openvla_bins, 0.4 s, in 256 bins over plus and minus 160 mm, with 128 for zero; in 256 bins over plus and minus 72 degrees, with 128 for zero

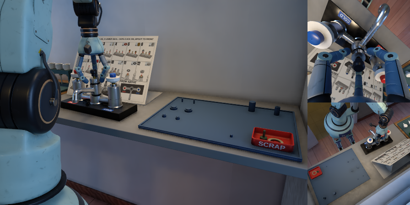R -221 -90 841, 2 95 32, -93 -10 35, 46, tips 0 -31 146, 27 16 146, -27 15 147. Base. Camera 308, -2 -95 -32

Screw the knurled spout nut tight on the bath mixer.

128 128 128 126 55 103 83 128 128 128 128 128 128 128 128 128 128 128 128
